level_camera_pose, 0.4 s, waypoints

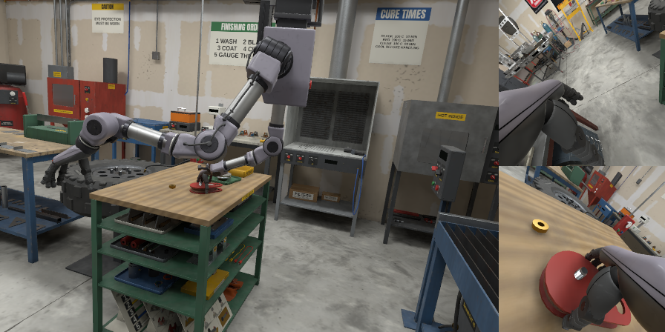R -207 518 1709, -3 100 6, -45 -6 89, 96, tips 15 -5 124, 27 115 119, 5 103 125, -16 101 122, -39 101 104. L -517 317 958, 0 100 0, 99 0 -16, 96, tips 15 12 123, 26 -105 124, 5 -106 125, -16 -106 122, -40 -102 103. Base. Camera 536, 2 21 98, 100 -9 0
R448629677497600506455494589096t500500500i500500500m500500500r500500500l500500500 L371579489500600500599500484096t500500500i500500500m500500500r500500500l500500500 B500500500

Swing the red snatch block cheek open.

R448617679497600506455494589082t501527501i499476507m500485501r500496501l499500500
